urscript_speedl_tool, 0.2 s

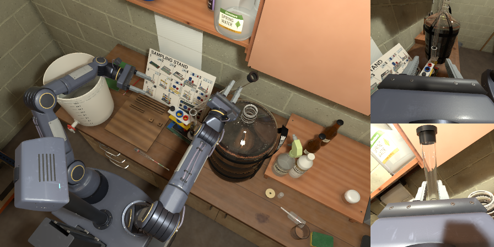R 165 843 592, 50 -6 86, 77 49 -41, 27. L -208 1053 756, 91 29 -28, -29 1 -96, 69. Base. Camera 1448, -2 89 46, 100 2 0

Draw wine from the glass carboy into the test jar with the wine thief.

speedl(in_tool([0.111, -0.028, 0.006, 0.00, 0.00, 0.00]), a=5) # right
rq_move(255) # right
speedl(in_tool([0.000, 0.000, 0.000, 0.00, 0.00, 0.00]), a=5) # left
rq_move(96) # left
set_base([0.000, 0.000, 0.00])
